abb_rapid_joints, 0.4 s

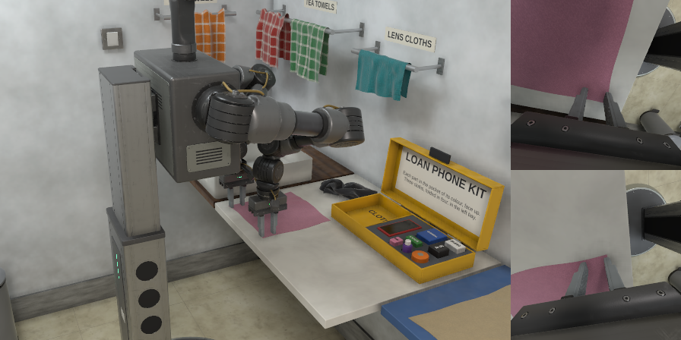R joints 78 -6 -121 119 -69 -25 122, 283 -37 793, 1 0 -100, -100 -2 -1, 30. L joints 79 17 -129 133 -64 -36 -67, 274 183 793, 0 0 -100, -100 -2 0, 30. Torso joints 771. Base. Camera -403 -1389 1648, 39 83 -39, 90 -43 1
T_ROB_R: MoveAbsJ [77.9,-5.7,-121.3,118.5,-68.8,-24.9,121.8], vmax, fine, tool0;
T_ROB_R: g_MoveTo 30.3;
T_ROB_L: MoveAbsJ [78.6,16.8,-129.2,133.5,-64.2,-36.5,-67.0], vmax, fine, tool0;
T_ROB_L: g_MoveTo 29.9;
Set_torso [770.6];
Set_base [0.0,0.0,0.0];

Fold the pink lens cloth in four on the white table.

T_ROB_R: MoveAbsJ [77.8,-5.6,-121.3,118.4,-68.8,-24.8,121.7], vmax, fine, tool0;
T_ROB_R: g_MoveTo 26.3;
T_ROB_L: MoveAbsJ [78.4,16.8,-129.2,133.3,-64.1,-36.6,-67.3], vmax, fine, tool0;
T_ROB_L: g_MoveTo 25.9;
